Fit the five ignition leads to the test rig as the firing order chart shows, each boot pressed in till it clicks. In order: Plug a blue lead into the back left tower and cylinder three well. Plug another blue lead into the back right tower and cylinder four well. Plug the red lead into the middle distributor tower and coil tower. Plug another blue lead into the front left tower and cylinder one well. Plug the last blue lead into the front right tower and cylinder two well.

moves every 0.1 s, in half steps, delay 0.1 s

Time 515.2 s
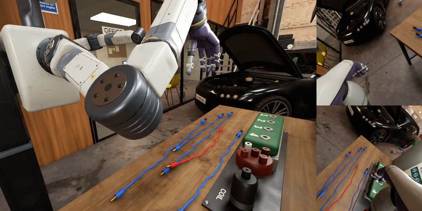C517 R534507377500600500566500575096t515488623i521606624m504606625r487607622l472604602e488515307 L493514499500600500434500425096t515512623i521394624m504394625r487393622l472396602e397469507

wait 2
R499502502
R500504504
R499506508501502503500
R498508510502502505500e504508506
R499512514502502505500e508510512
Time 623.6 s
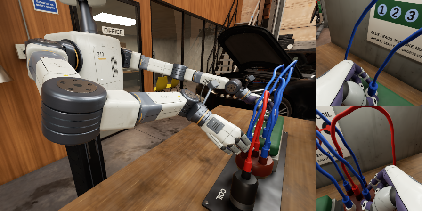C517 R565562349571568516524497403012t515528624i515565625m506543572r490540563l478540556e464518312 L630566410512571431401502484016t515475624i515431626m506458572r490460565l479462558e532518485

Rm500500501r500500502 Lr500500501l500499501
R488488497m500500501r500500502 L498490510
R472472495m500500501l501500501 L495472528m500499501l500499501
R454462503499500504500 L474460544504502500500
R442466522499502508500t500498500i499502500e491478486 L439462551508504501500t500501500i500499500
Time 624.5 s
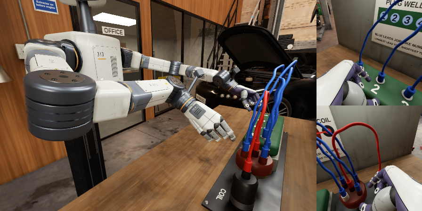C517 R551554355567573514522498403027t515518625i515577625m506544574r490540566l479539560e462514309 L614558422510576435401502488028t515483624i515423626m506456574r490460566l479461559e527513510

R460484559497504518500 L389474508516510502500
R464476559498504523500 L393460493518512503500
R470476555497506525500e548486542 L400458482520514504500
R474488550497506525500e546488546 L407472479522514504500
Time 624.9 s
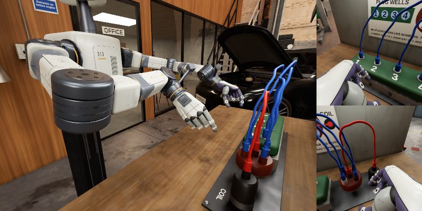C517 R541551367558581511520499402032t514514625i515579625m506544574r490540566l479539560e469514315 L591553425506582444400502494032t515486624i515421626m506456574r490460566l479461559e522509523

R480510541498506521500e536498540 L424498481519512505500
R487530527499504514500e521514530 L449526487512508503500
R495532513499502508500e508514514 L475530492506504502500
R499518504e502510507 L491518496
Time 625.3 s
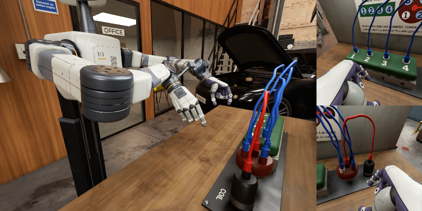C517 R536552375546588507516500401032t514514625i515579625m506544574r490540566l479539560e476513322 L576551423500589454400501501032t515486624i515421626m506456574r490460566l479461559e522506524

R500504500
L498502499
hold
hold
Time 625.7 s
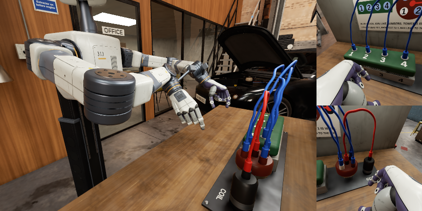C517 R536555375545589507516500401032t514514625i515579625m506544574r490540566l479539560e476515323 L575554422499589454400500502032t515486624i515421626m506456574r490460566l479461559e522507523

hold
hold
hold
hold
